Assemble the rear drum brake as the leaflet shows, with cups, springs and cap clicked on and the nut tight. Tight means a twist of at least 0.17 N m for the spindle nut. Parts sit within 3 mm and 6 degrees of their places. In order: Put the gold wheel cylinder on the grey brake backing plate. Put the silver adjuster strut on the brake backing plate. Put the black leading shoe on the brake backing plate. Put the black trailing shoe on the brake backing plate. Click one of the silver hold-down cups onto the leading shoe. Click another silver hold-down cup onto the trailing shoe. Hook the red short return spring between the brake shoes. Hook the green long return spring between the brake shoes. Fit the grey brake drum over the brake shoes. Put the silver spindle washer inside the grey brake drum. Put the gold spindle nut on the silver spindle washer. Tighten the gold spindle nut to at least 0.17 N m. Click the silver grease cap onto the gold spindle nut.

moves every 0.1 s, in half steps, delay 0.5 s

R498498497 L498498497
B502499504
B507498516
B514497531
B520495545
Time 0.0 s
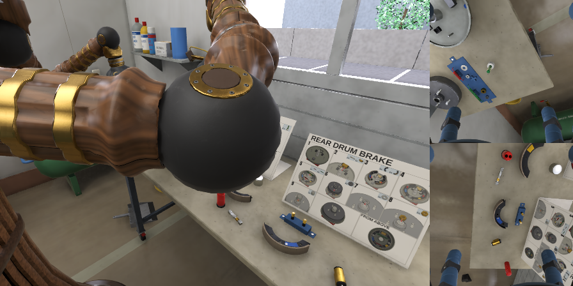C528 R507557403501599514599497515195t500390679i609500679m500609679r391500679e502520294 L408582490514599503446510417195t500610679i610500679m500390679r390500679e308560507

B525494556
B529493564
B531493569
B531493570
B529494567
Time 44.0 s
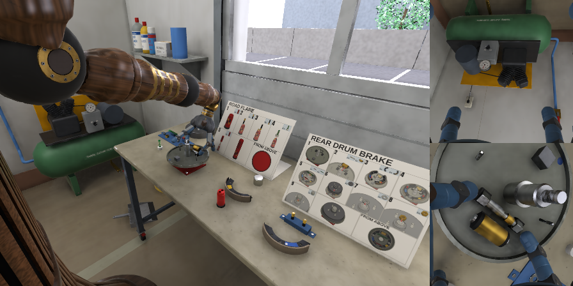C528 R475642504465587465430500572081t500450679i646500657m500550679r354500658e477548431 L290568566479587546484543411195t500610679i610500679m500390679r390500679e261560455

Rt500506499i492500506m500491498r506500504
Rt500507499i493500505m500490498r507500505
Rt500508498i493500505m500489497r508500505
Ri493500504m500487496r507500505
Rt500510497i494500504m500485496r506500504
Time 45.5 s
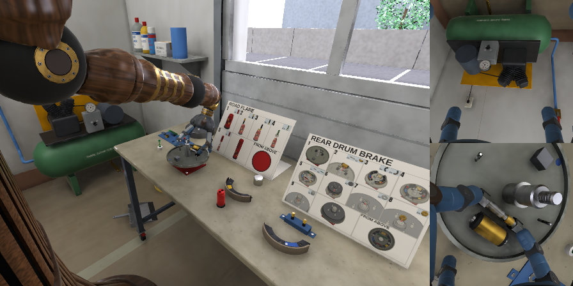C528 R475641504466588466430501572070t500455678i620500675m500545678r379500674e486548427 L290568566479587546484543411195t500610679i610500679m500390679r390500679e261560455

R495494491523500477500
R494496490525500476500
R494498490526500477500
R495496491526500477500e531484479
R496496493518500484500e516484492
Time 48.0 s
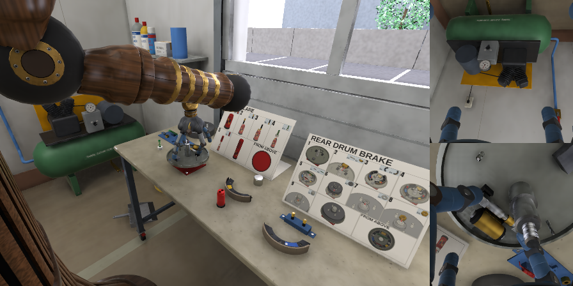C528 R473640502502600502429500571070t500455678i618500676m500545678r384500676e514544408 L290568566479587546484543411195t500610679i610500679m500390679r390500679e261560455

R502500499494502509500
R501504497
R501504497
R501498497
Rt500512496i499500500r501500501
R501498497
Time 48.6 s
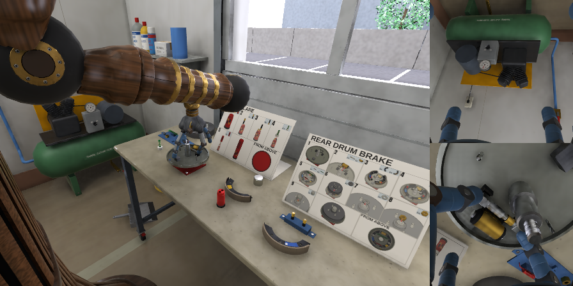C528 R474640502497600498430499571070t500455678i617500677m500545678r384500676e513545409 L290568566479587546484543411195t500610679i610500679m500390679r390500679e261560455

hold
hold
hold
R501500497
R501504497
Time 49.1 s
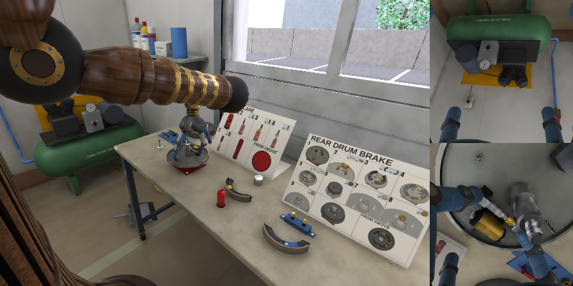C528 R474641502497600498430499571070t500455678i616500677m500545678r384500677e513545409 L290568566479587546484543411195t500610679i610500679m500390679r390500679e261560455

R499504498
hold
hold
Rt500509497m501485495
R501496497t500503499m500495499
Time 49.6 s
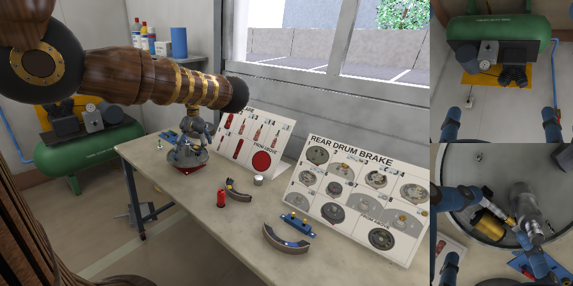C528 R474641502497600498430499571070t500455678i616500677m500545678r385500677e513545409 L290568566479587546484543411195t500610679i610500679m500390679r390500679e261560455

Rt500499500m500501500
Rt500499500
Rt500498500m500502500
Rt500498500m500502500
Rt500497500m500503500
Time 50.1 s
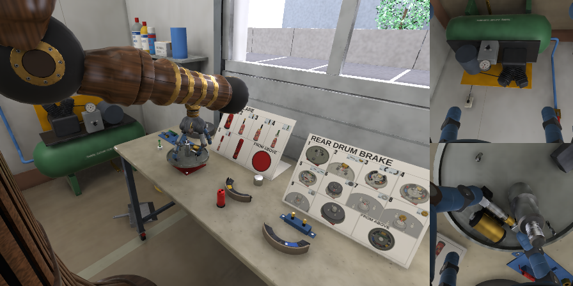C528 R474641502497600498430499571071t500455678i616500677m501545678r385500677e513545409 L290568566479587546484543411195t500610679i610500679m500390679r390500679e261560455

Ri510500495m500503500r490500495
Rt500499500i523500486m499500500r474500484
R500486496t500506500i528500482m500493500r471500481
R500468496t500511500m500488500
R515456498504506500500t500511500m500488500
R536452497508516498500t500511500m500488500
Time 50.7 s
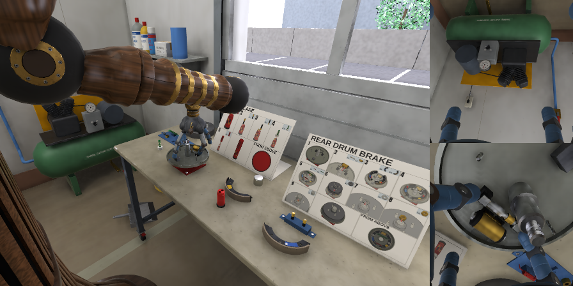C528 R474641502497600498430499571079t500450678i618500676m500549679r383500676e513545409 L290568566479587546484543411195t500610679i610500679m500390679r390500679e261560455

R555456483517530494500t500511500m500488500e551480453
R565466465531540493500t500511500m500488500e575490415
R569474451540546492500t500511501m500487500e577508392
R563484438544552495500t500511500m500489499e569530374
R556492431547556497500t500504498m500493497r501500501e554552365
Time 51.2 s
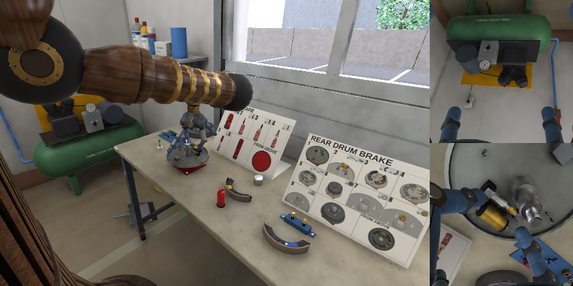C528 R477633502498600501434497575054t500463678i646500658m500537679r355500658e517542406 L290568566479587546484543411195t500610679i610500679m500390679r390500679e261560455

R553500421544560504500t500502500m500497500r499500500e534572360
R552506412538566512500t500503499m500497499r501500500e513588359
R550512409522572522500t500508497i497500503m500490496r504500504e494588378
R547518408509574530500t500502500i500500499m500499500r500501500e482578401
R542524411491570536500t500502499i499500500m500496498r498500498e479558435
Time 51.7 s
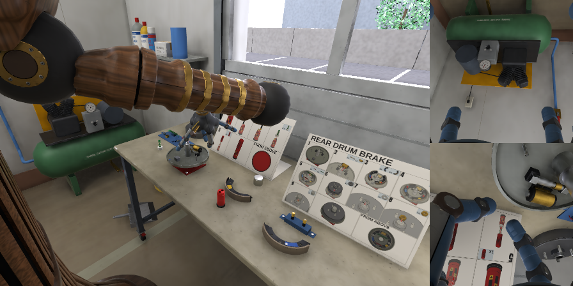C528 R496627490513593536473469591021t500479678i646500658m500520678r354500658e536546374 L290568565479587546484543411195t500610679i610500679m500390679r390500679e261560454

R538528412476568538500t500497502i502500498m500505503r497500497e481542465
R533534412465566538500e482532485
R528540411460562538500e482528497
R519546409463556532500r499500499e481528488
R513550410470548523500e479530477
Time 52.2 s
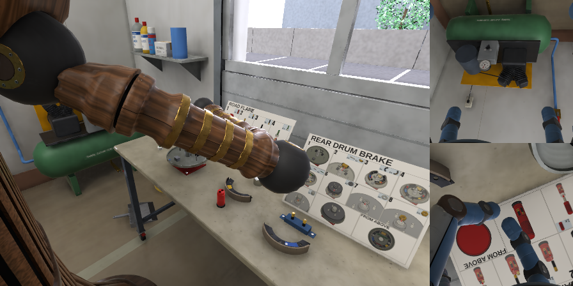C528 R509630466520590539541456580012t500483677i644500659m500515677r356500659e535567342 L290568565479587546484543411195t500610679i610500679m500390679r390500679e261560455

R507548438481530511500e481526481
R502544468490512503500e489518493
R497528488
R500510496498500501500
R501500497
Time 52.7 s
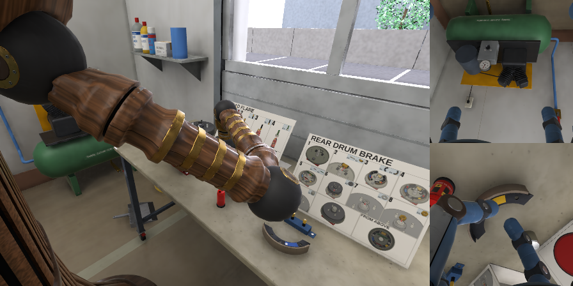C528 R515641441502600504587496549017t500481678i646500658m500518679r354500658e530576335 L290568566479587546484543411195t500610679i610500679m500390679r390500679e261560455

hold
hold
hold
R503508505
R505520511500498500500
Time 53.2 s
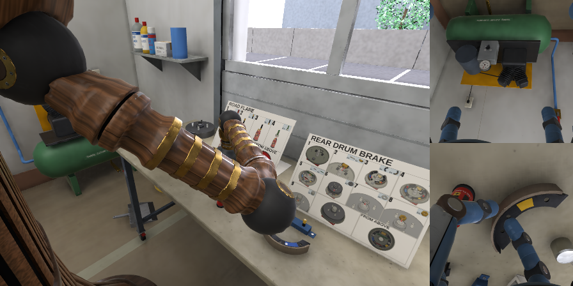C528 R515647437500600500590500544018t500481678i646500658m500518679r354500657e528579333 L290568566479587546484543411195t500610679i610500679m500390679r390500679e261560455

R503526510
R502524503t500502500m500497500
R501514497t500504500m500495500
R500506496t500504500m500495500
Rt500504501m500494500
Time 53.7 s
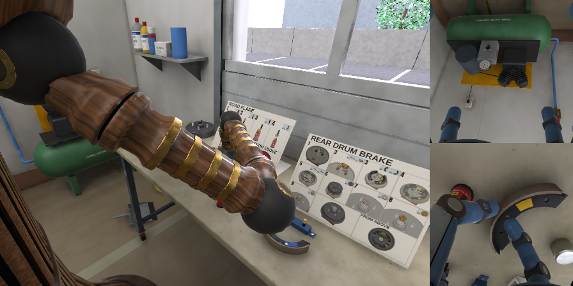C528 R516650438500600500589500545018t500481678i646500658m500518679r354500657e528580335 L290568566479587546484543411195t500610679i610500679m500390679r390500679e261560455

Rt500504501m500494500
Rt500505500m500494500
Rt500506499m500499499
Rt500502499m500496498
Rt500514491i496500503m500477485r504500503
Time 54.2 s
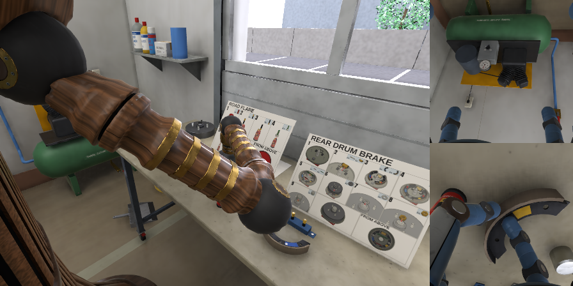C528 R516653439500600500589500545008t500486679i646500658m500514679r354500657e527581335 L290568566479587546484543411195t500610679i610500679m500390679r390500679e261560455

Rt500526480i492500506m500459467r507500506
Rt500535471i492500506m500450452r508500506
Rt500534472i492500506m500451453r508500506
Rt500533473i492500506r508500506
Ri492500505r508500505
Ri492500505r508500505
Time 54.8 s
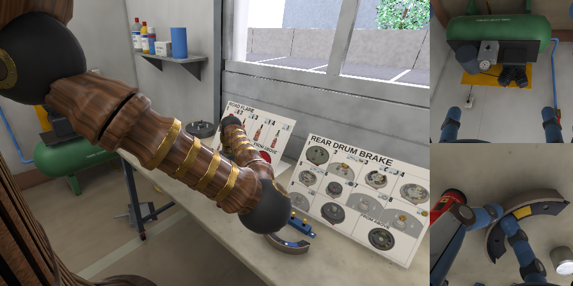C528 R516653439500600500589500545000t500490679i643500659m500510679r356500659e527581335 L290568566479587546484543411195t500610679i610500679m500390679r390500679e261560455

Ri492500505r508500505
R499496498t500532474i493500504r508500505
R499486498i492500504r508500504
R499472498500498500500i493500504r508500504
R497460502500494500500i494500503r507500504
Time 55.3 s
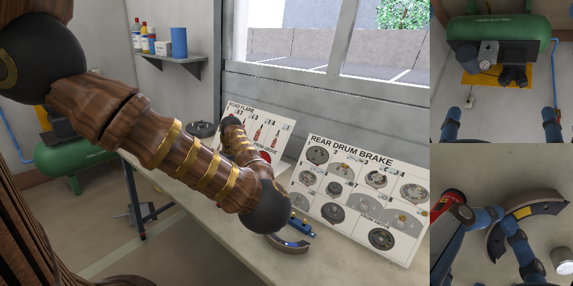C528 R516653439500600500589500545000t500491678i631500668m500510679r369500668e527581335 L290568566479587546484543411195t500610679i610500679m500390679r390500679e261560455

R489452509500486500500i495500503r505500503e519472519
R479446520500470500500e524462532
R470444528503456501500e525460541
R466450532503450501500e523462545
R466456532503448501500e517464548
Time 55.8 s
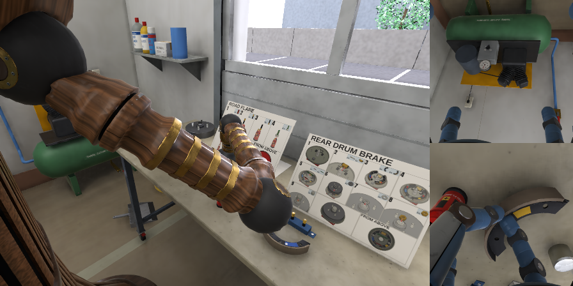C528 R516650439500600500589500546000t500492678i620500675m500510679r380500675e528579336 L290568566479587546484543411195t500610679i610500679m500390679r390500679e261560455

R466466532503448501500e512466547
R466472532503450501500e509468546
R466476532503450501500e506470545
R466480532504450500500e505472544
R466482532504450500500
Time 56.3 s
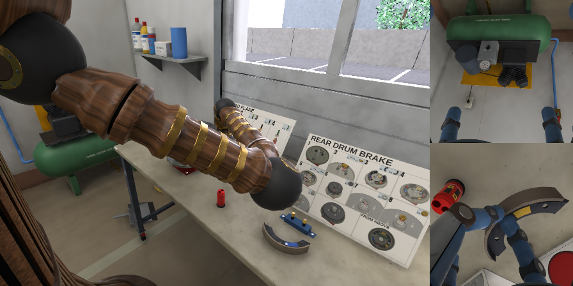C528 R508636447499600501567500574000t500492678i616500677m500510679r384500677e534569346 L290568566479587546484543411195t500610679i610500679m500390679r390500679e261560455

R464484533503450501500
R462486534504450500500
R461490536504450500500
R459494537504450500500e492478552
R458494542506450499500e489474556
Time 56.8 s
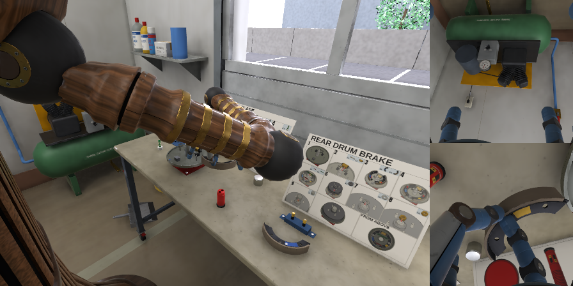C528 R499630457499600503523497597000t500492678i616500677m500510679r384500677e536561358 L290568566479587546484543411195t500610679i610500679m500390679r390500679e261560455

R453498545505452497500e483478561
R451504546503456498500
R462514534504468500500
R477520521504484500500
R491514505503494501500
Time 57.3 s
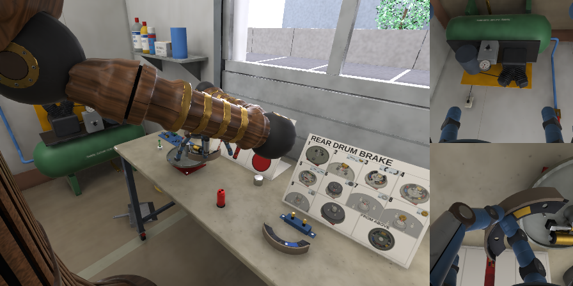C528 R488628468497600504475495597000t500492678i616500677m500510679r384500677e534555371 L290568566479587546484543411195t500610679i610500679m500390679r390500679e261560455

R499502498t500531475m500450452
hold
hold
hold
R500500496503500501500
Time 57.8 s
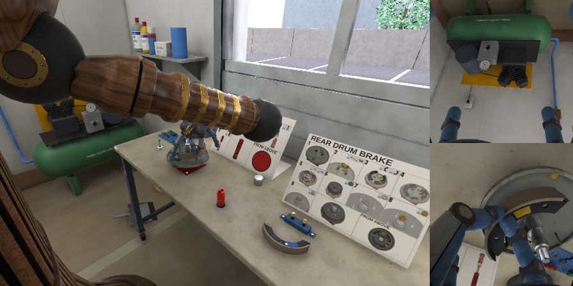C528 R478632478497600506447494585000t500492678i616500677m500510679r384500677e530554381 L290568566479587546484543411195t500610679i610500679m500390679r390500679e261560455

R500504496504500502500
R501506495
R501508497
R499508498
R499508498
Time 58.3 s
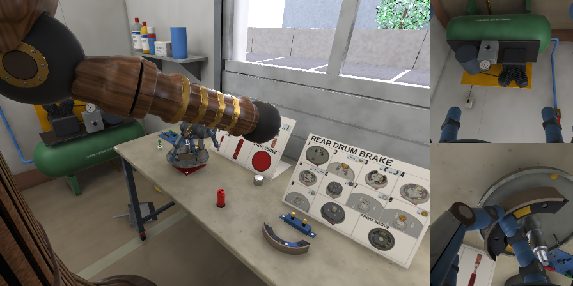C528 R479632478496600506447493584000t500492678i616500677m500510679r384500677e530555381 L290568566479587546484543411195t500610679i610500679m500390679r390500679e261560455

R501508497
R500508496
R500508496
R501508497
R501508497
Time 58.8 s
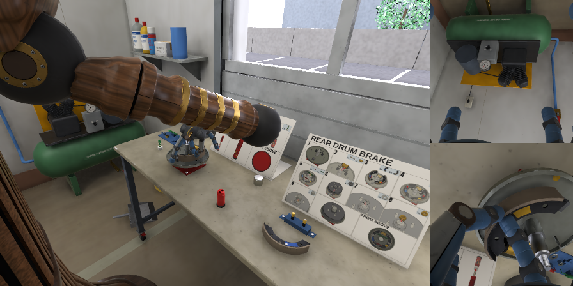C528 R479635478496600507447491584000t500492678i616500677m500510679r384500677e529557380 L290568566479587546484543411195t500610679i610500679m500390679r390500679e261560455

R499506498
R499502498
hold
hold
Rt500517489m500471479
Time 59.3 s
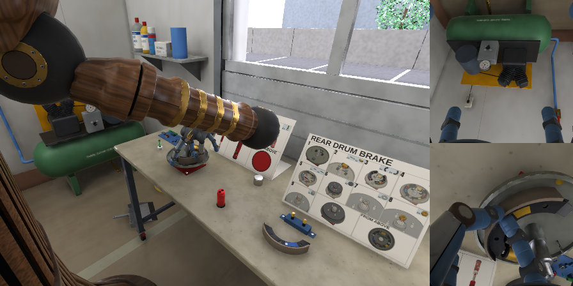C528 R479638478496600507447491584000t500492678i616500677m500510679r384500677e529558379 L290568566479587546484543411195t500610679i610500679m500390679r390500679e261560455

Rt500499500m500499500
Rm500501500
Rt500499500m500501500
Rt500499499m500501499
R501498497t500498499m500502499
Rt500495500i512500494m500505499r488500494
Rt500495501i519500489m500505499r483500491
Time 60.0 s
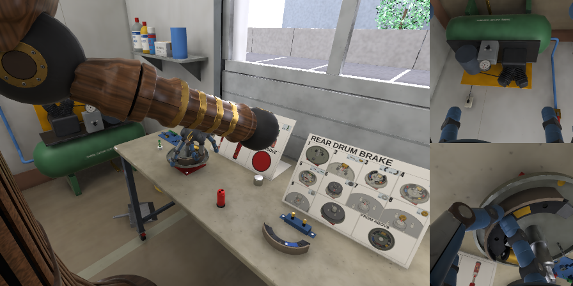C528 R479639478496600508447491584002t500490678i616500677m500511680r384500677e529559379 L290568566479587546484543411195t500610679i610500679m500390679r390500679e261560455

Rt500497501i520500488m500503500r479500487
R501498495i516500489r485500489
Ri512500491r487500490
R501498497i508500493r491500493
Ri505500496
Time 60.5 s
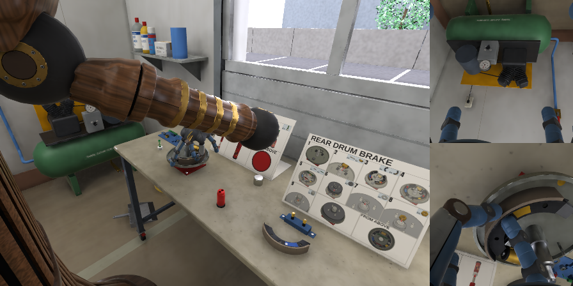C528 R479638478496600508447491584010t500485678i622500674m500515679r378500674e529559379 L290568566479587546484543411195t500610679i610500679m500390679r390500679e261560455

Rr498500498
Ri501500499 Li502500499r498500499
Li512500495r488500495
Ri500500499r497500497 Li521500490r479500490
Ri504500496 Li525500486r475500486
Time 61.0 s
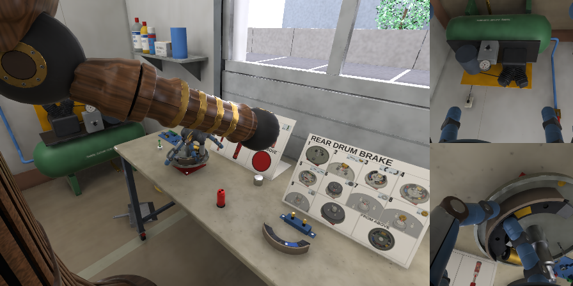C528 R479638478495600508447491584014t500483679i644500659m500517679r355500659e529559379 L290568566479587546484543411195t500610679i610500679m500390679r390500679e261560455

Ri505500496 Li518500489r482500489
Li514500490r486500490
Li510500492r490500492
Ri501500499 Li508500494r493500494
hold
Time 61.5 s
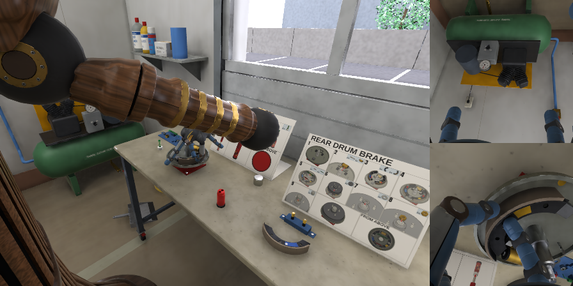C528 R479638478496600508447491584014t500483679i642500661m500517679r357500660e529559379 L290568566479587546484543411195t500610679i625500672m500390679r375500672e261560455

R501488497t500498500m500502500 Lt500495500m500506500
R501468497e505480509 Lt500489500m500511500
R512460481503496498500e519474489 Lt500488500m500512500r499500500
R529470452508488493500e534482449 Lt500491500m500511500
R549484426517478485500e546488409 Lt500494500m500511500
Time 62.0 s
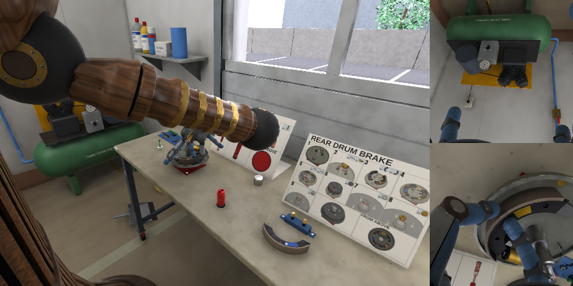C528 R479638478496600508447491584014t500483679i646500657m500517679r357500660e529559379 L290568566479587546484543411195t500610679i646500658m500390679r355500658e261560455

R561490412529470475500e550486378 Lt500495500m500511500
R563496403534466468500e547482362 Lt500495500m500511500
R563498396529460459500e539472364 Lt500493500m500511500
R567498394520454455500e534448379 Lt500492500m500511500
R569500395501452460500e531420409 Lt500492500m500511500
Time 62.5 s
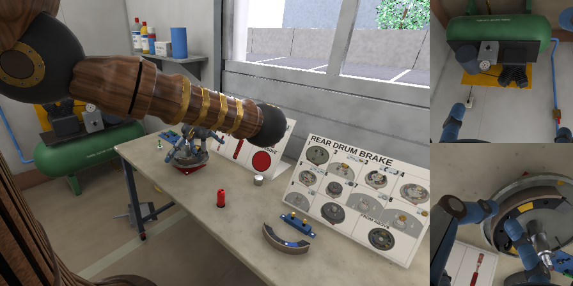C528 R483632471499599512441490580018t500481679i646500657m500519679r357500660e536554368 L290569566479587546484543411171t500596679i646500657m500405679r354500657e261560455

R573504397485452464500e529396436 Lt500492500m500512500
R574506399477450465500 Lt500492500m500512500
R573506397473450467500 Lt500492500m500512500
R573508397470450469500 Lt500492500m500512500
R575510396468452475500 Lt500492500m500512500
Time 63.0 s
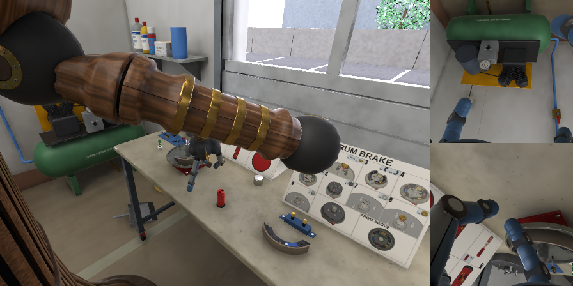C528 R502630445522589540413500549018t500481679i646500657m500519679r357500660e547542332 L290568565479587546484543411143t500585679i646500657m500423679r354500657e261560455

R573512400464452487500 Lt500489500m500512500
R568514407460456496500e493368527 Lt500488500m500513499
R554512430466468506500 Lt500488499m500513494
R538510451474478516500 Lt500487500m500512490
R533508459476482519500 Lt500488500m500511488
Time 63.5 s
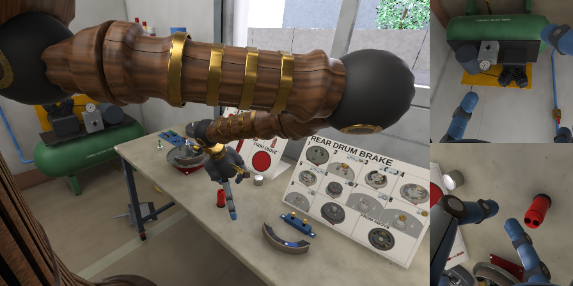C528 R523633417532589533406535498018t500481679i646500657m500519679r357500660e551511321 L290568566479587546484543411113t500572679i646500657m500440679r354500657e261560455

R534508460478482518500e484436559 Lt500488497m500511489
R534510460480484517500e491470524 Lt500487491m500504494
R536516455484484517500e500500488 Lt500489489m500503497
R537520449487482517500e504516472 Lt500489488m500502499
R537522449487482517500e506524471 Lt500491495i499500501m500506497r501500501
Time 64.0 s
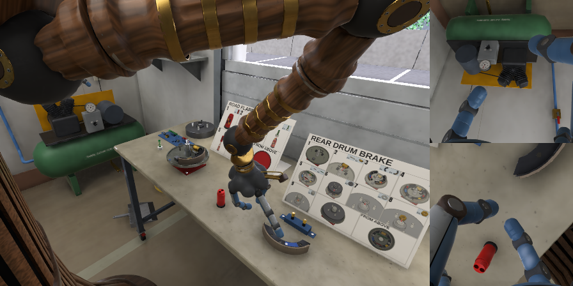C528 R537637396521596516413526458018t500481679i646500657m500519679r357500660e548483329 L290568566479587546484543411074t500554679i646500657m500460671r354500657e261560455

R527530463491486512500e509544469 Lt500502502i499500500m500501500r501500500
R517538478497492507500e510556463 Lt500502500r501500500
R506528487e507540473 Lt500499496r499500499
R501510495e503518489 Lt500495495i501500499
Lt500492495i499500501m500512493r503500503
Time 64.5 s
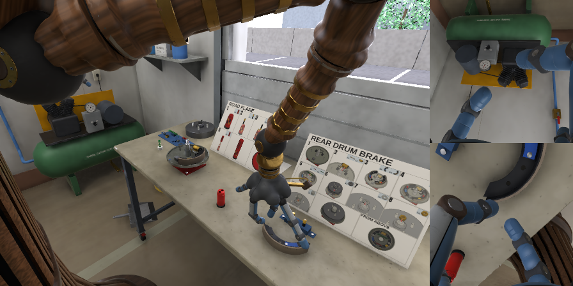C528 R546641383504600503419505441018t500481679i646500657m500519679r357500660e547482326 L290568566479587546484543411046t500534666i646500657m500468663r354500657e261560455

Lt500502501i501500500m500501500r500500501
Lt500501500m500502499
Lt500501501m500494503
Lt500499500
R499500498 L502496496
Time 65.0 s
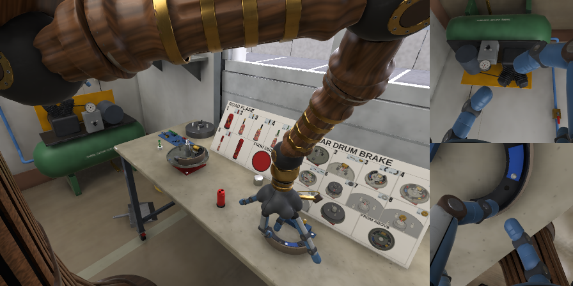C528 R550647379499600500422499437018t500481679i646500657m500519679r357500660e549490320 L290568566479586546484543411042t500531663i645500657m500469663r354500657e261560455

hold
hold
R502510487500498500500e501520483
R505520481e502540457
R503526482502498499500e500554451
